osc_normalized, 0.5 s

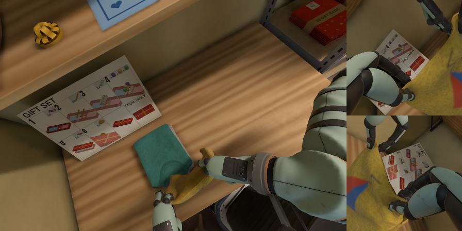R 415 23 264, 21 11 -97, 85 47 24, 1, tips 19 31 105, 18 46 107, 7 43 103. L 433 141 264, 22 -9 -97, -90 37 -24, 2, tips 8 -31 104, 18 -44 105, 4 -47 106. Base. Camera 422 45 655, 36 -14 -92, -70 -69 -17

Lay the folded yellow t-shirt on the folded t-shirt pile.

[0.064, 0.236, -0.019, -0.009, -0.004, -0.111, 1.00, 0.000, 0.000, 0.000, 0.000, 0.000, 0.000, 0.000, 0.000, 0.000, 0.112, 0.224, -0.016, -0.002, 0.005, -0.094, 1.00, 0.000, 0.000, 0.000, 0.000, 0.000, 0.000, 0.000, 0.000, 0.000, 0.000, 0.000, 0.000]
